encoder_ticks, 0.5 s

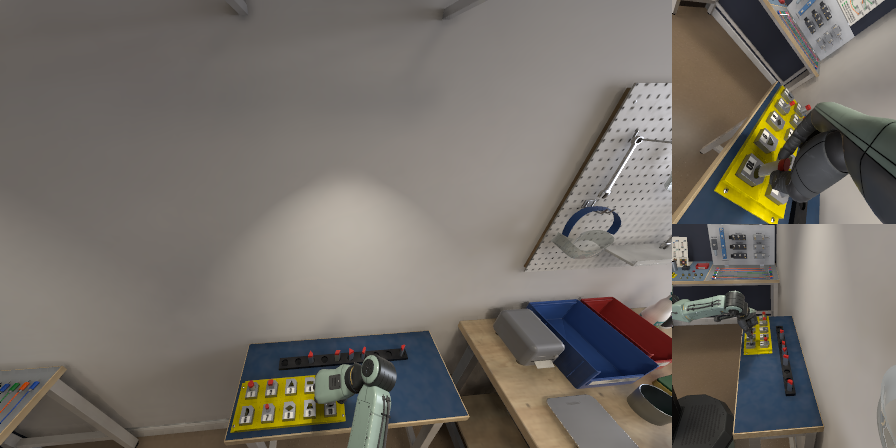R joints 23 -4 113 42 -106 -102, 444 -13 76, 26 0 -97, 4 100 2, 8, tips 20 37 148, 21 74 150, 9 54 76, -14 51 68. Torso joints 788. Base. Head -5 31. Camera 120 -7 921, 85 -7 -52, -8 -100 0
2314,2007,3333,2530,841,884,8,20,37,148,21,74,150,9,54,76,-14,51,68,788,0,0,2048,1996,2406

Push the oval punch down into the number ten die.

2318,2006,3317,2534,847,868,0,21,47,145,23,65,147,9,54,76,-14,51,68,788,0,0,2048,1996,2406
